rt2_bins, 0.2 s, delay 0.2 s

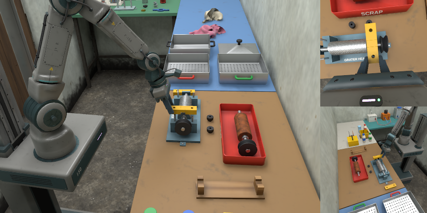R 451 247 975, 34 3 -94, 9 -100 0, 29. Camera 646 -730 1647, -20 81 -55, 98 20 -5

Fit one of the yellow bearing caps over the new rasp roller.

0 128 128 120 128 127 128 255
